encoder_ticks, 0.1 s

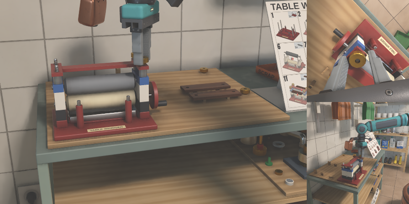R joints -25 13 87 0 80 -25, 722 313 930, 0 0 -100, -77 64 0, 36. Camera -106 592 1149, 88 -32 -35, -35 -94 -1
1760,2199,3035,2049,2956,1761,36

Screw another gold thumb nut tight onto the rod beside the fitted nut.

1760,2200,3034,2048,2957,1340,36
